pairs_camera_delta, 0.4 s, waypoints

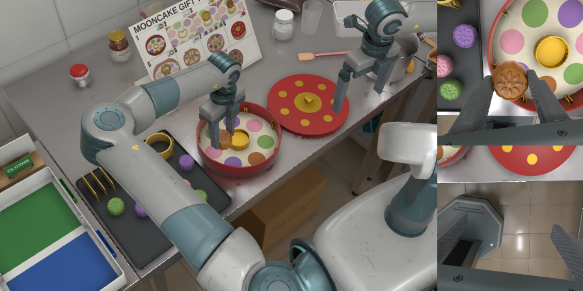R 365 -126 1233, 1 60 80, 87 -39 29, 128. L 11 -22 1315, 1 61 80, 67 -59 45, 52. Camera 1159, 0 -60 -80

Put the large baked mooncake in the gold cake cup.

R: position x=-1 y=+0 z=+0 rotation rx=-0.1 ry=-0.1 rz=+0.0 | L: position x=+50 y=-38 z=+66 rotation rx=+0.4 ry=+0.1 rz=+0.1 grip=-4
